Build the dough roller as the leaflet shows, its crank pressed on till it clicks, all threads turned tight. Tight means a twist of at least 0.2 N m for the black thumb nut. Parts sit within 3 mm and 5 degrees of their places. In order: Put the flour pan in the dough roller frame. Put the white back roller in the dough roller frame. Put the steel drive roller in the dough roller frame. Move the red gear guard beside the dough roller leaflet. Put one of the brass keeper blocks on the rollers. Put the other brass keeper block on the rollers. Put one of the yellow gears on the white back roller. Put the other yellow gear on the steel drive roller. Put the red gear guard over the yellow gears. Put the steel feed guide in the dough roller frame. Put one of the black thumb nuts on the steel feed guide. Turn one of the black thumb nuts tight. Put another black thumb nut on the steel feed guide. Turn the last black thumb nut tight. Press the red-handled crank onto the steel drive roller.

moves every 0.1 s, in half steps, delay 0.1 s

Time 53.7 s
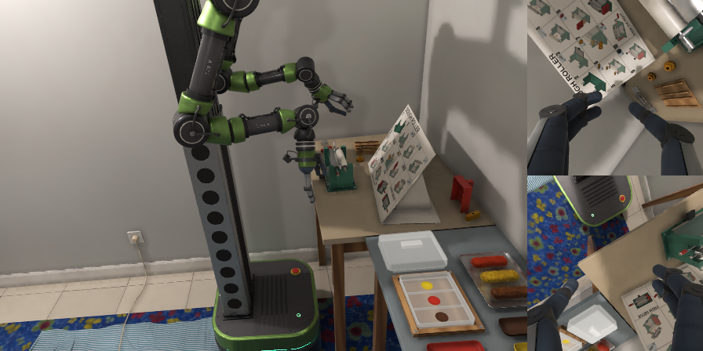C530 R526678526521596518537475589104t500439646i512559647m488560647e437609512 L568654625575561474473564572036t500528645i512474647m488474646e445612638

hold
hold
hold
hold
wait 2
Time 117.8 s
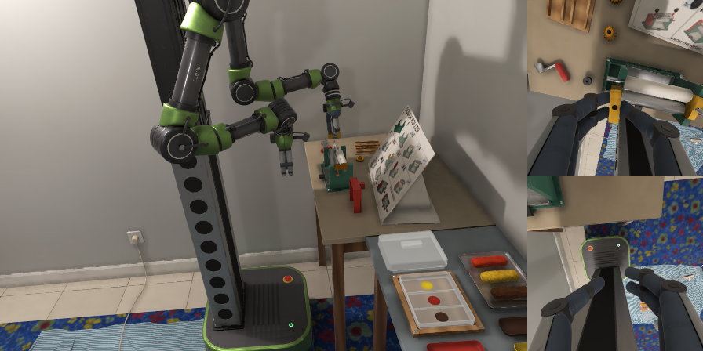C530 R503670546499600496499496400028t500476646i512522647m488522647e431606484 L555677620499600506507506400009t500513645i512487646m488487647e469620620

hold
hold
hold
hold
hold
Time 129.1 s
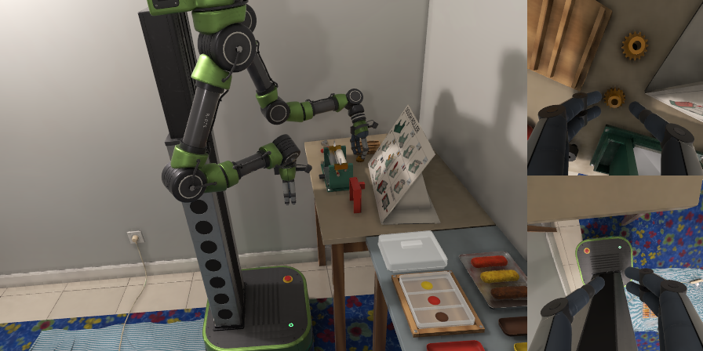C530 R503701546499600496499496400028t500476646i512522647m488522647e431637484 L584711633500600499525499403038t500528646i512473647m488473647e497647627

L498536498
hold
L498514498
L498508500
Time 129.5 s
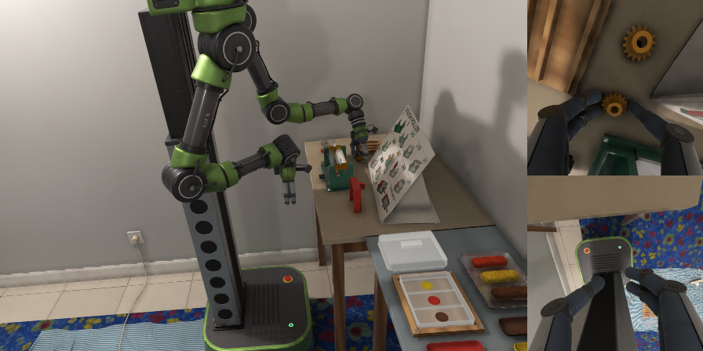C530 R503701546499600496499496400028t500476646i512522647m488522647e431637484 L584715633500600500525500403038t500528645i512473647m488473647e497647627

Lt500501500
hold
hold
Lt500496500i500505500m500505500
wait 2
Lt500495500i500505500m500505500
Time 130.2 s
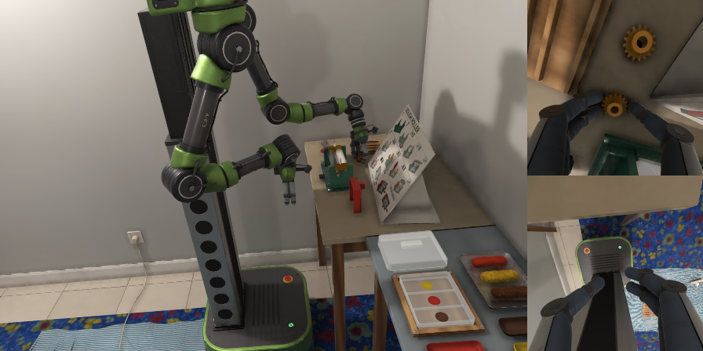C530 R503701546499600496499496400028t500476646i512522647m488522647e431637484 L584715633500600500525500403034t500527645i512475647m488476646e497647627

Li500505500
Lt500495500i500505500m500504500
Lt500495500i500505500m500505500
Lt500499500i500501500
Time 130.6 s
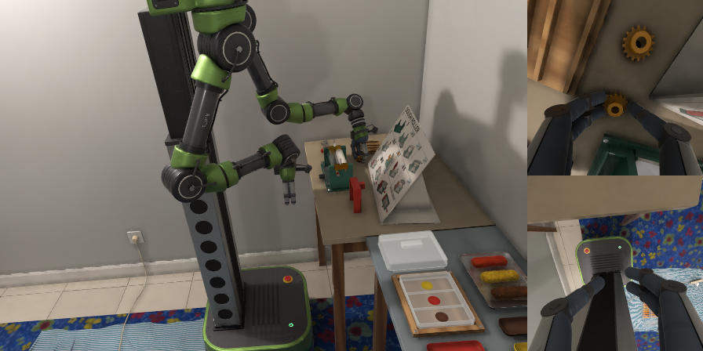C530 R503701545499600496499496400028t500476646i512522647m488522647e431637484 L584715633501600500525500403027t500525646i512480647m488480646e497647627

Lt500497499i500502499m500501499
Lt500492497i500506498m500504498
Lt500486495i500509497m500508497
Lt500485495i500510497m500510497
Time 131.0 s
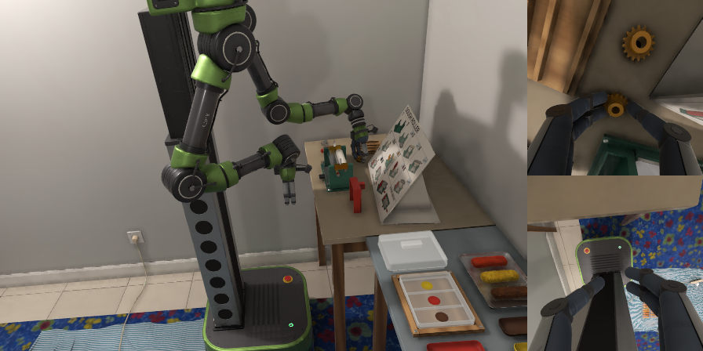C530 R503701546499600496499496400028t500476646i512522647m488522647e431637484 L584715633501600500525500403025t500523645i512481646m488482646e497647627

Li500510497
Lt500487496
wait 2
L498488500
L498468500500502500500
L502442502502508496500
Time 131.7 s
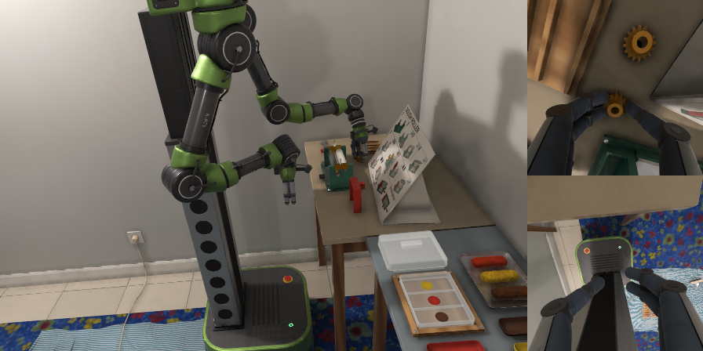C530 R503701546499600496499496400028t500476646i512522647m488522647e431637484 L584715633500600500525500403023t500522644i512482646m488482646e497647627

L502430504505516488500
L509440507514534473500
L511460513521552460500
L515474517526564450500
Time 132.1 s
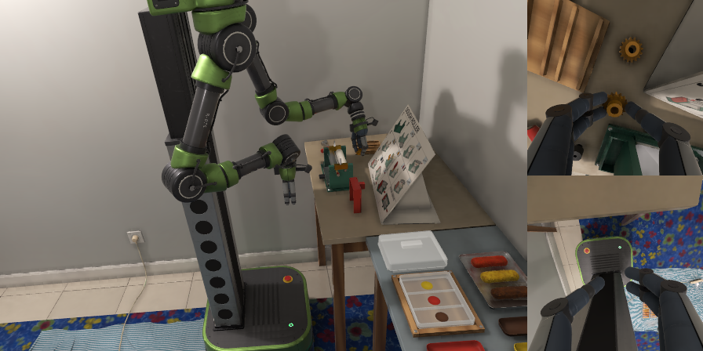C530 R503701546499600496499496400028t500476646i512522647m488522647e431637484 L585706634506600503518502402023t500522644i512481646m488482646e495648627

L517482519528570446500
L519484519528572444500
L519484519528574444500
L522484520528574442500
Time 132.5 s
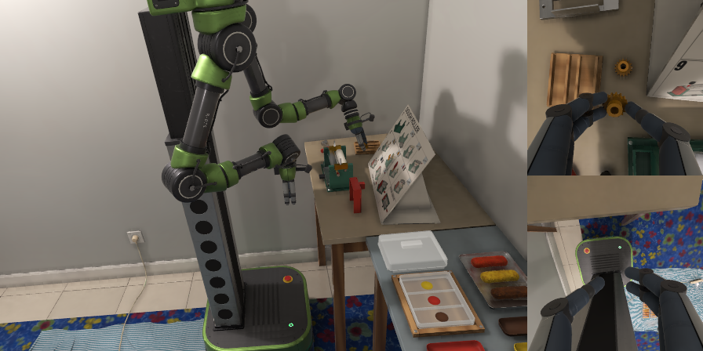C530 R503701546499600496499496400028t500476646i512522647m488522647e431637484 L588702637536593509484516403023t500522644i512481646m488482646e488649625

L520484521530574442500
L520486521530574442500
L520486521530574444500
L522486522530574444500
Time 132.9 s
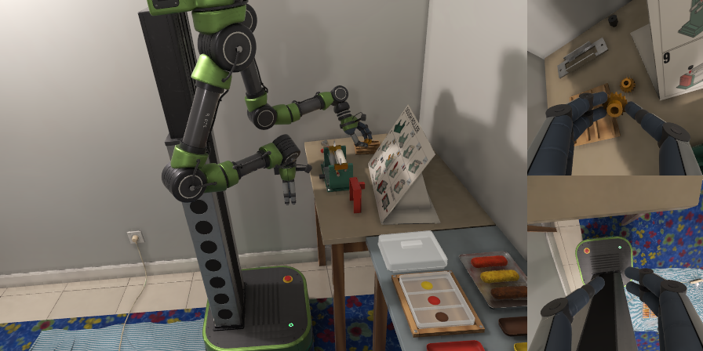C530 R503701546499600496499496400028t500476646i512522647m488522647e431637484 L593699640566575501456540419023t500522644i512481646m488482646e483650624

L522486522530574444500
L524486522530574442500
L522486520530574442500
L515486517528574444500
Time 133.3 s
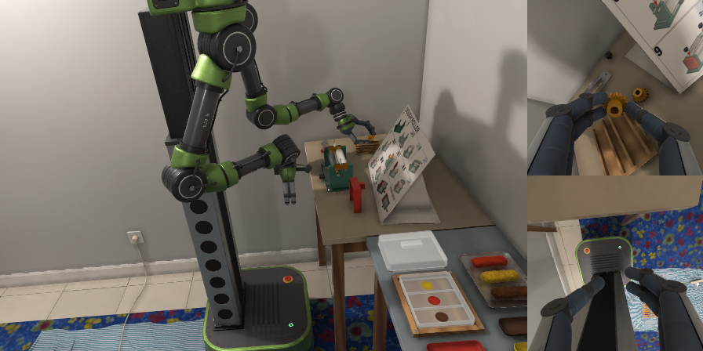C530 R503701546499600496499496400028t500476646i512522647m488522647e431637484 L597696643582553480445566449023t500522644i512481646m488482646e483650626

L505486510528574446500
L483486493528576446500
L458488477528578448500
L437492465526580448500
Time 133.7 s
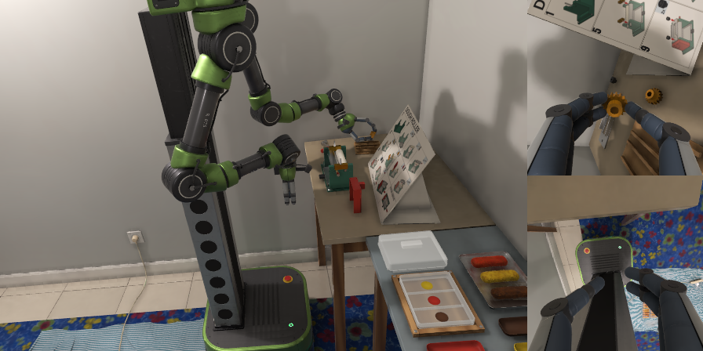C530 R503701546499600496499496400028t500476646i512522647m488522647e431637484 L599693644582532453455587481023t500522644i512481646m488482646e488649630

L423494462526578448500
L413498462526578448500
L407502467526578446500t500489497i500511496m500511496
L402508473528578444500
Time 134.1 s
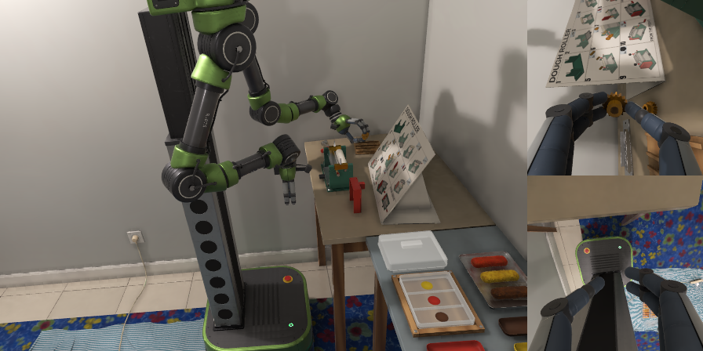C530 R503701546499600496499496400028t500476646i512522647m488522647e431637484 L587691638563520425480598509023t500522644i512481646m488482646e486649630

L400514479526576444500
L401518485526574444500
L405524491526568446500
L419528494520556450500
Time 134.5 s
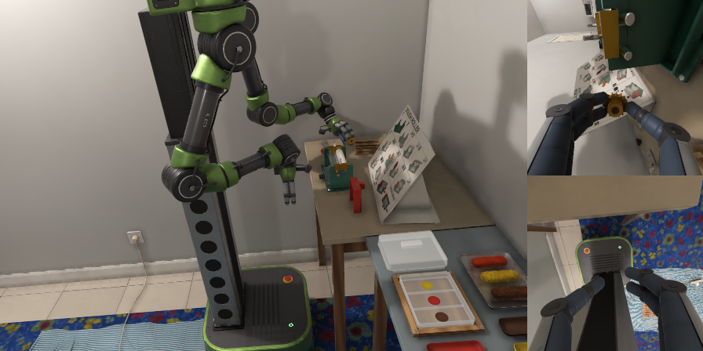C530 R503701546499600496499496400028t500476646i512522647m488522647e431637484 L571692634532518407517596524023t500522645i512482646m488482646e484649629

L436532497515540459500
L460526497508524471500
hold
L492506501
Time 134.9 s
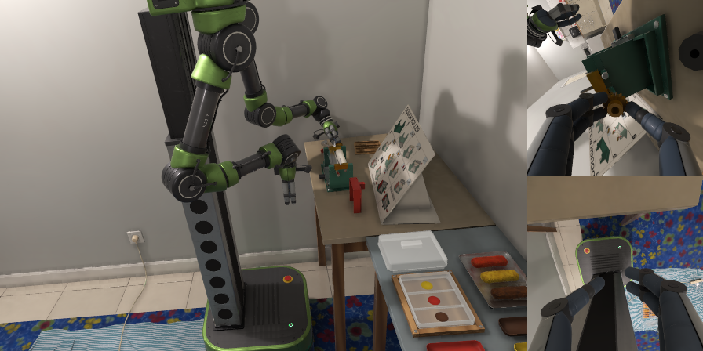C530 R503701546499600496499496400028t500476646i512522647m488522647e431637484 L560697633512521403546585525023t500522645i512482646m488482646e481650628

hold
hold
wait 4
L500502496496502500500
L500502496492506501500
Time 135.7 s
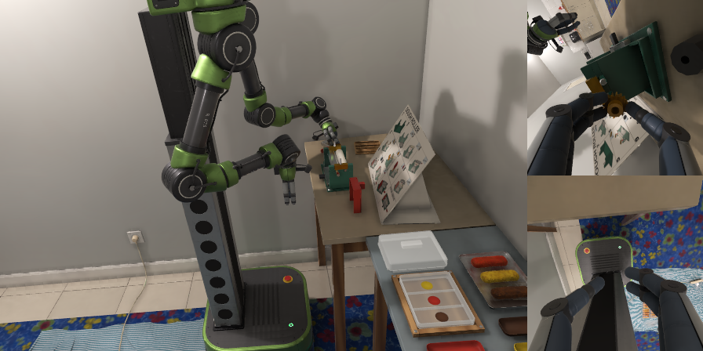C530 R503701546499600496499496400028t500476646i512522647m488522647e431637484 L559697633511521403549584524023t500522645i512482646m488482646e481650628

L500504494488508501500
L500504494488508499500
L499504492488508499500
L502502494490506499500
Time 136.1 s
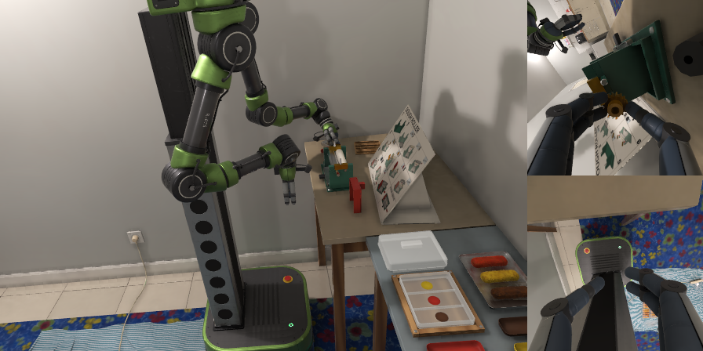C530 R503701546499600496499496400028t500476646i512522647m488522647e431637484 L559697633508516402549585518023t500522645i512482646m488482646e483649630

L502502494490506501500
L500504494490506501500
L499504492490506501500
L499504492492506499500
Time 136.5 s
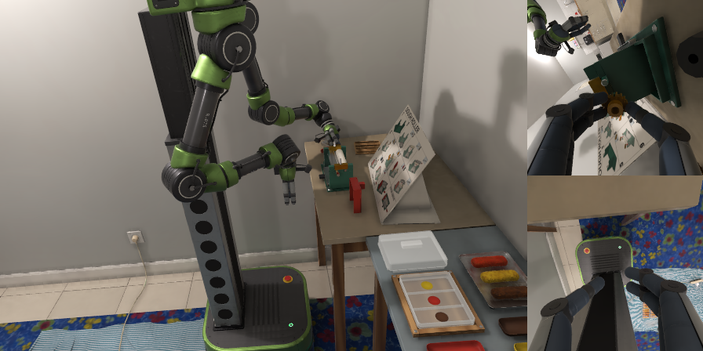C530 R503701546499600496499496400028t500476646i512522647m488522647e431637484 L559698632504511401550586511023t500522645i512482646m488482646e486649632

L499504492492504501500
L499504492492504501500
L499504492492504501500
L501502492492504501500
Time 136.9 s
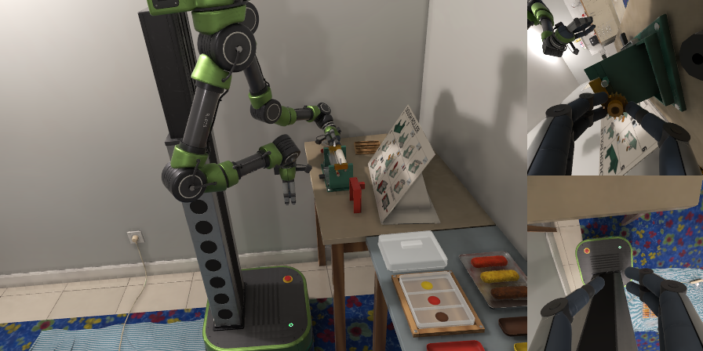C530 R503701546499600496499496400028t500476646i512522647m488522647e431637484 L559698630502506400550586506023t500522645i512482646m488482646e488648633

L501502492494504500500
L500502494494504500500
hold
L500502498
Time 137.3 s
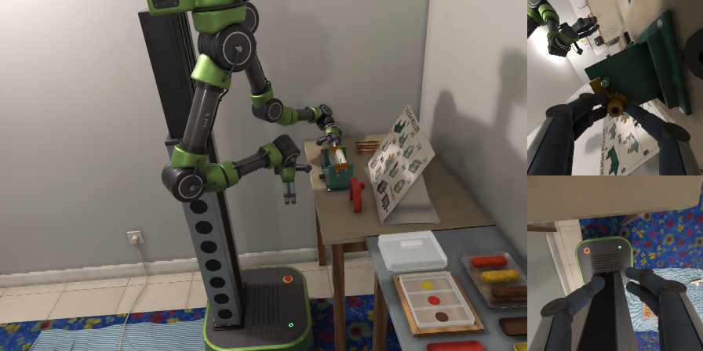C530 R503701546499600496499496400028t500476646i512522647m488522647e431637484 L559698629499502400550587501023t500523645i512482646m488482646e490648635

L500502498
hold
hold
L500502494
L499502488
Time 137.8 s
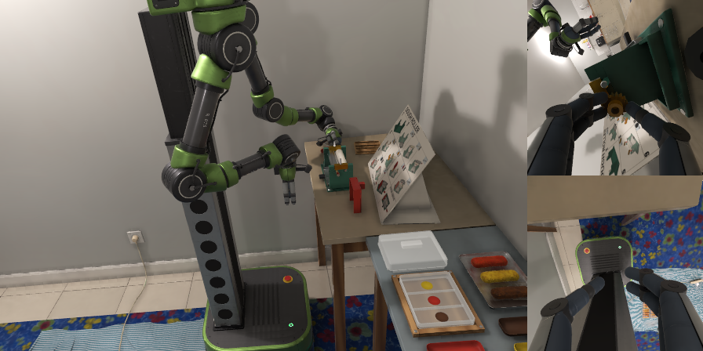C530 R503701546499600496499496400028t500476646i512522647m488522647e431637484 L559698629499501400550587500023t500523645i512482646m488482646e490648635

L499502482
L499502482
L499502486
hold
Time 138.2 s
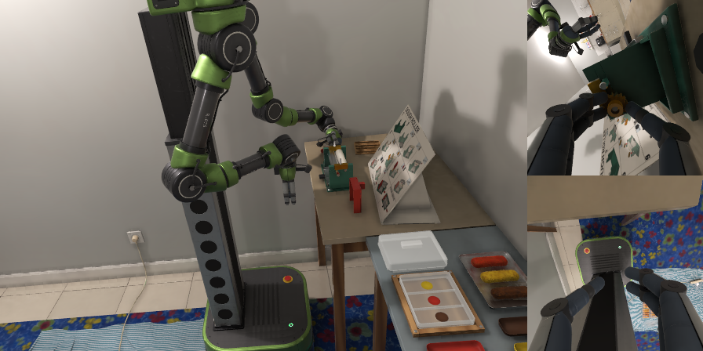C530 R503701546499600496499496400028t500476646i512522647m488522647e431637484 L559698627499501400550587500023t500522645i512482646m488482646e489648634

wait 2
Lt500491498i500508498m500507498
Lt500497499i500503499m500502499
Lt500501500i500499500m500499500
Lt500502500i500498500m500498500
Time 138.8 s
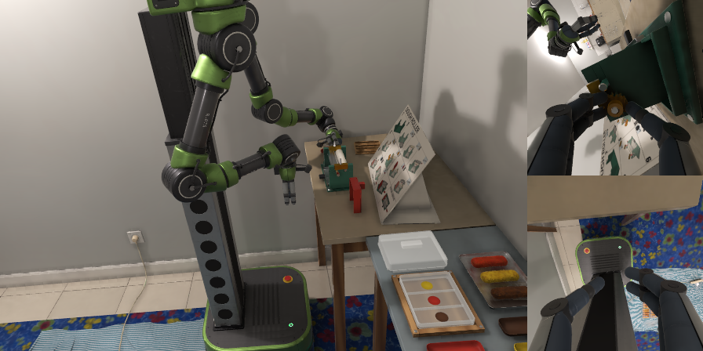C530 R503701546499600496499496400028t500476646i512522647m488522647e431637484 L559698626499501400550587500024t500523645i512481646m488482646e489648633

Lt500503500i500497500m500497500
Lt500504500i500496500m500496500
Lt500503500
Lt500501500i500496500m500495500
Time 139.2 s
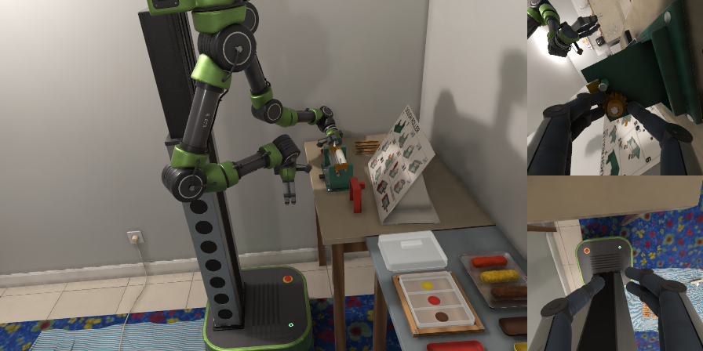C530 R503701546499600496499496400028t500476646i512522647m488522647e431637484 L559698626499501400550587500031t500526645i512478646m488478646e489648633

Li500496500
Lt500501500
hold
hold
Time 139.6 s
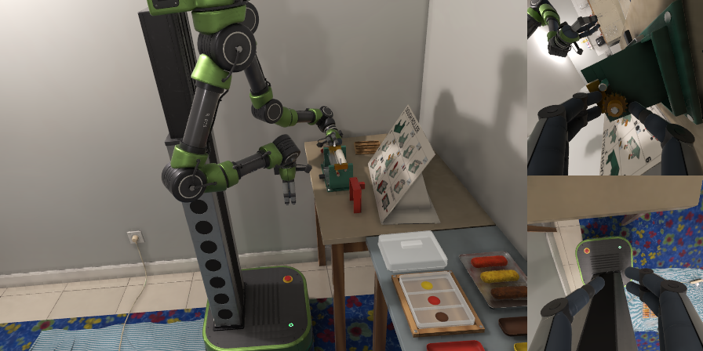C530 R503701546499600496499496400028t500476646i512522647m488522647e431637484 L559698626499501400550587500038t500528645i512473646m488474646e489648633

hold
L497498514508496497500
L496496528518492497500
L497492536534482497500m500499500
L505486534548478496500
L528464524562492491500
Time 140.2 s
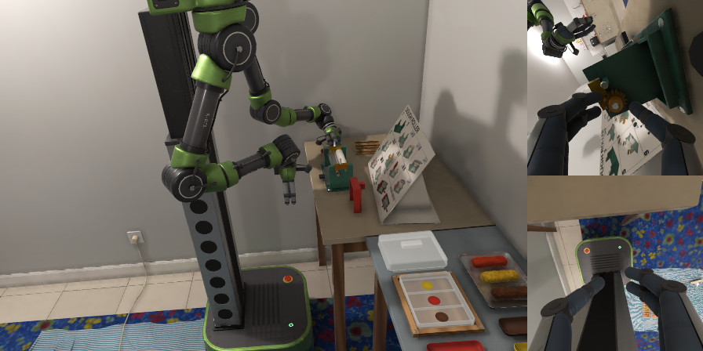C530 R503701546499600496499496400028t500476646i512522647m488522647e431637484 L559698629502509400551586509038t500529645i512473646m488473646e486649632

L557444512569512487500
L583448504573530483500
L594466499575540480500
L596490499575542478500
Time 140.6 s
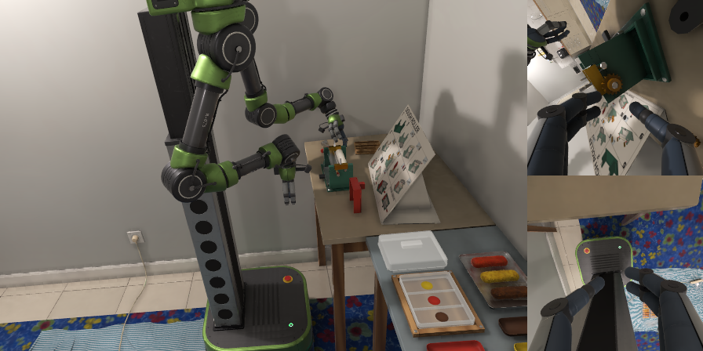C530 R503701546499600496499496400028t500476646i512522647m488522647e431637484 L566692633503543410556574537038t500529645i512473646m488473646e483650628

L596502497574544476500
L594508497574544474500
L594512495574546474500
L592516495574546474500
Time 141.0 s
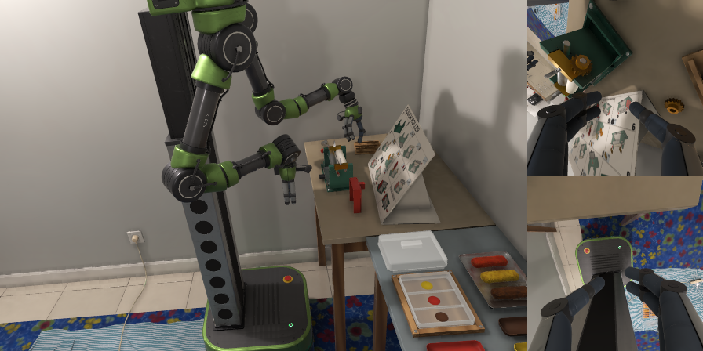C530 R503701546499600496499496400028t500476646i512522647m488522647e431637484 L581692633491576435574548547038t500529645i512473646m488473646e493648629

L592522495572544475500
L588538495570544473500
L582554494564540473500
L564562493553536478500
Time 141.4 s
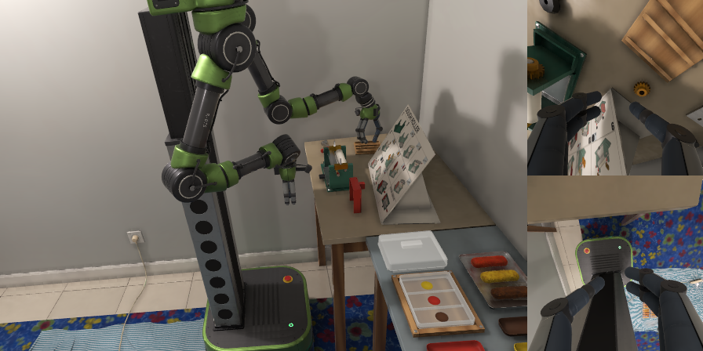C530 R503701546499600496499496400028t500476646i512522647m488522647e431637484 L596695633491596472590519539038t500529645i512473646m488473646e500646626

L546558495539526483500
L524542496523516488500
L510524497512508493500
L502510500
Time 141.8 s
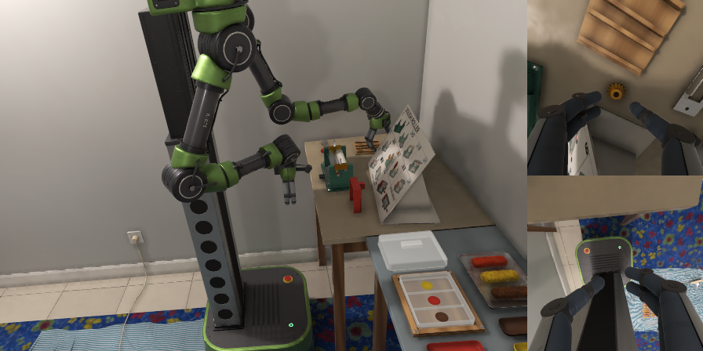C530 R503701546499600496499496400028t500476646i512522647m488522647e431637484 L605704633499600498597502526038t500529645i512473646m488473646e503646623

hold
hold
hold
hold
L496518500
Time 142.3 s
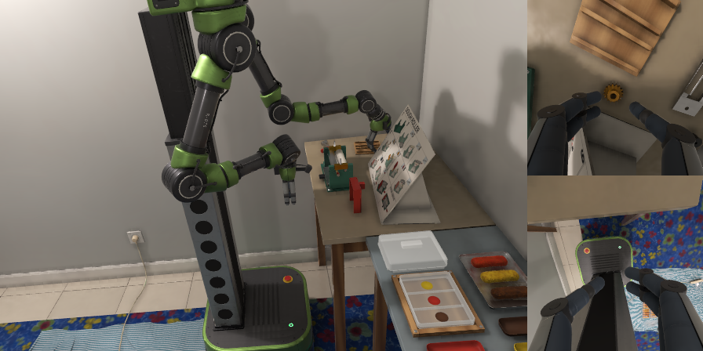C530 R503701546499600496499496400028t500476646i512522647m488522647e431637484 L606705633500600500597500525038t500529645i512473646m488473646e502646623

L494534502
L494546502
L496544502
L498540500
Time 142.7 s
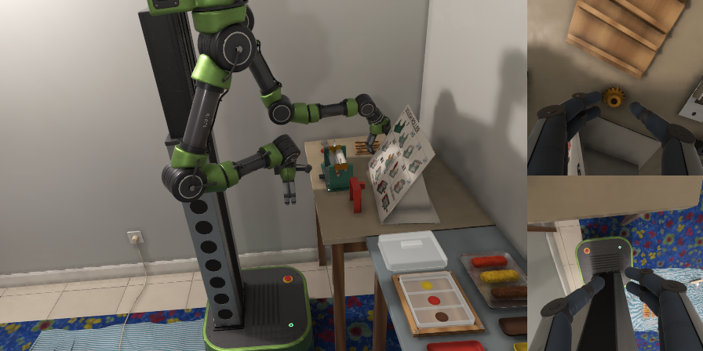C530 R503701546499600496499496400028t500476646i512522647m488522647e431637484 L605710633500600500597500525038t500529645i512473646m488473646e502646623

L498536500
hold
L498514500
hold
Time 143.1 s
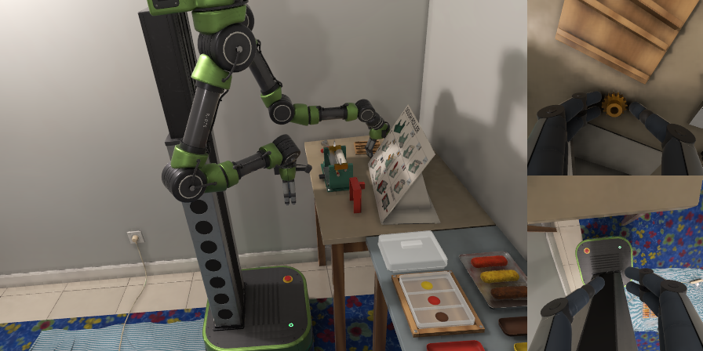C530 R503701546499600496499496400028t500476646i512522647m488522647e431637484 L605715633500600500597500525039t500529645i512473646m488473646e503645623

Lm500500501
Li500500501
Lt500500501
Lt500496500i500504500m500505500
Li500505500
Lt500495500m500505500
Lt500495500i500505500m500505500
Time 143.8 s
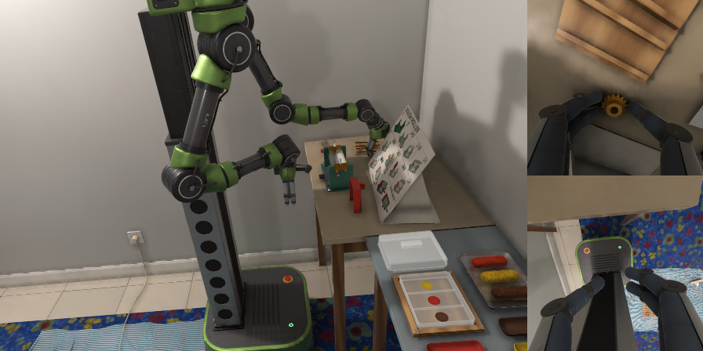C530 R503701546499600496499496400028t500476646i512522647m488522647e431637484 L605715633500600500597500525033t500526645i512475646m488476647e503645623

Lt500495500i500505500m500505500
Lt500495500i500505500m500505500
Lt500499500i500505500m500501500
Lt500499500i500501500
Lt500494498i500504499m500505499
Lt500488495i500508497m500509497
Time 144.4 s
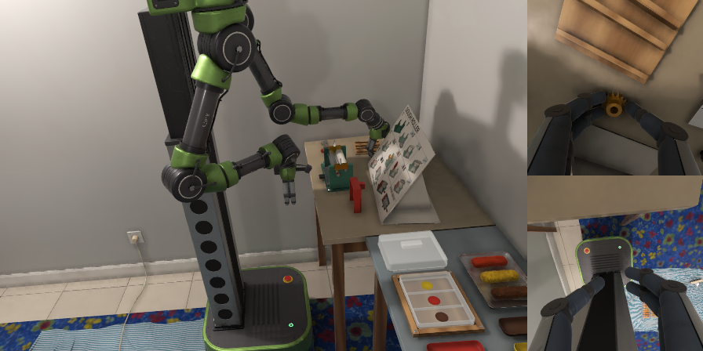C530 R503701546499600496499496400028t500476646i512522647m488522647e431637484 L605715633500600500597500525026t500522646i512479647m488479647e503645623

Lt500485494i500510496m500511496
Lt500487495m500511496
Lt500488496i500511497
hold
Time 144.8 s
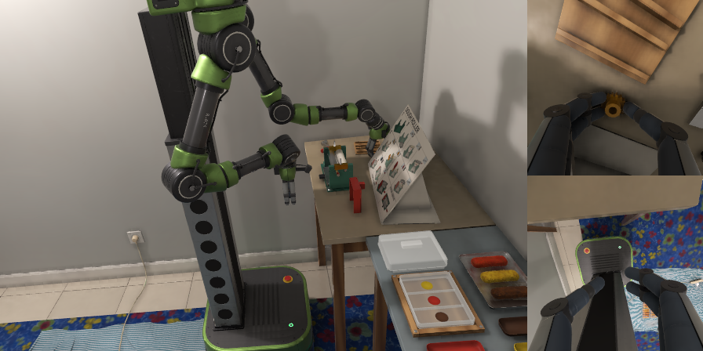C530 R503701546499600496499496400028t500476646i512522647m488522647e431637484 L605715633500600500597500525023t500519644i512480646m488479646e503645623

hold
L498486500
L498466500500498500500
L490440501494496502500
L478422502484490505500
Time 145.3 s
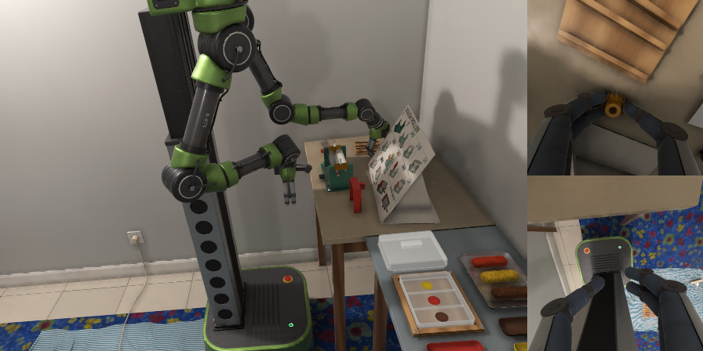C530 R503701546499600496499496400028t500476646i512522647m488522647e431637484 L605714633500600500597500525023t500520644i512480646m488479646e503646623

L448422504465478513500
L420428506445466520500
L398436508430458525500
L388440506422456528500
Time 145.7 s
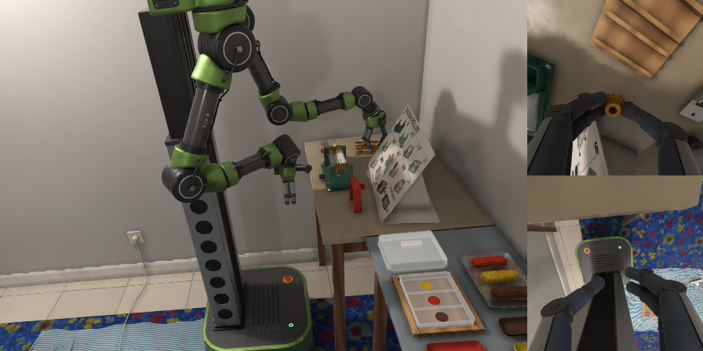C530 R503701546499600496499496400028t500476646i512522647m488522647e431637484 L599702634496599485594509534023t500520644i512480646m488479646e499647624

L386440504420454530500
L384440503420454530500
L384442503420454530500
L382446503420454530500
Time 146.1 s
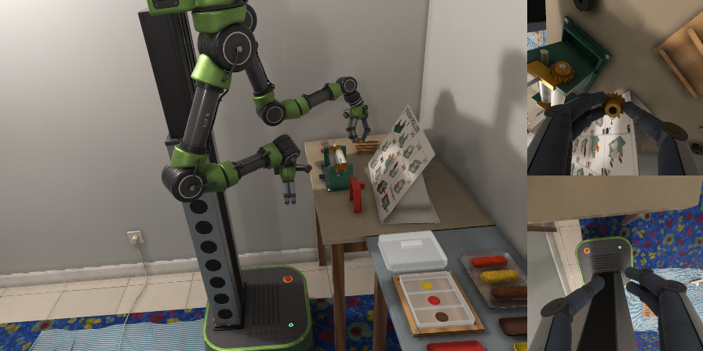C530 R503701546499600496499496400028t500476646i512522647m488522647e431637484 L581692634491582444580540545023t500520644i512480646m488479646e491648627

L382460503418454530500
L384482505420456528500
L396528502428462523500
L412568501439468517500
